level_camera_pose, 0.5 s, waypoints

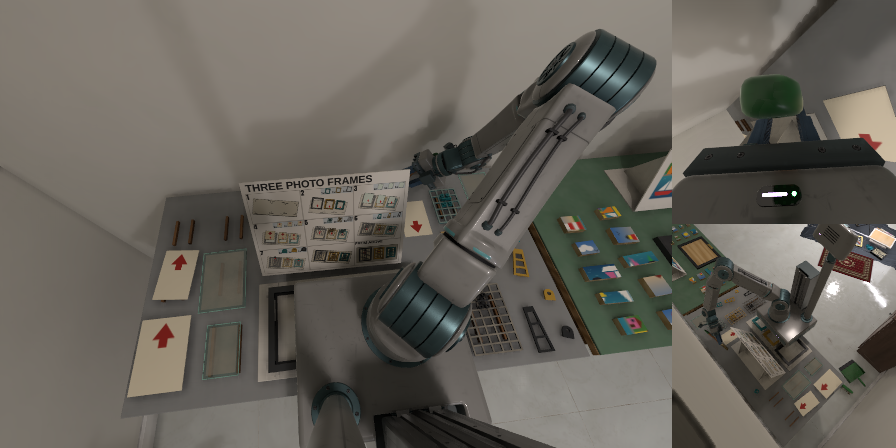R 208 710 531, -68 72 13, 65 68 -34, 34. Base. Head -6 62. Camera 797, 0 88 47, 100 0 0
R552677383432572513565568466034 B500500500 E500500

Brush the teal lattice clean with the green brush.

R566673382441579517578550537025
